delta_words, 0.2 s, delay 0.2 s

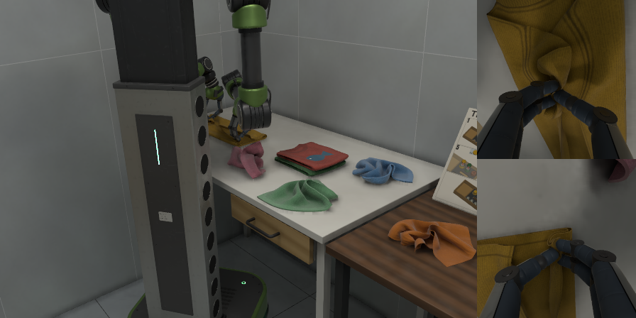R -31 669 1835, -20 97 -15, -77 -24 -58, 0, tips 0 -6 141, 12 7 144, -12 7 144. L -160 660 2085, -19 97 -15, 94 23 25, 0, tips 0 5 141, 12 -6 144, -12 -7 145. Base. Camera 1479, -2 38 92, 100 5 0

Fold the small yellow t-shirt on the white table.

R left 1 down 1 tipaway 0t500515492i500487494m500487494 L left 1 down 1 tipaway 0t500486493i500513494m500514494 B500500500
